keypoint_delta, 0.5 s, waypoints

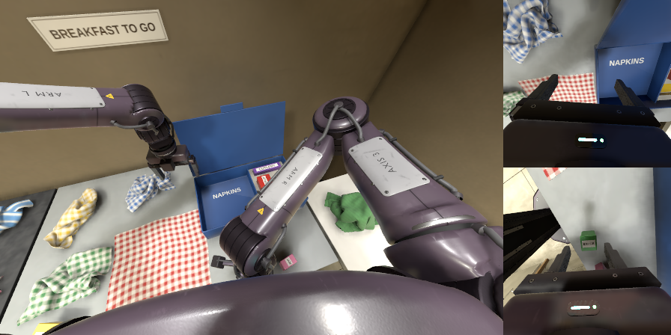R 9 589 59, 0 100 0, 1 0 100, 65. L -253 487 347, 0 100 0, 99 0 14, 110. Base. Head -8 52. Camera 669, 0 79 61, 100 0 0

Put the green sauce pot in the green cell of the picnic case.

R502548504497500510498500488 L500500500500500500500500500 B500500500
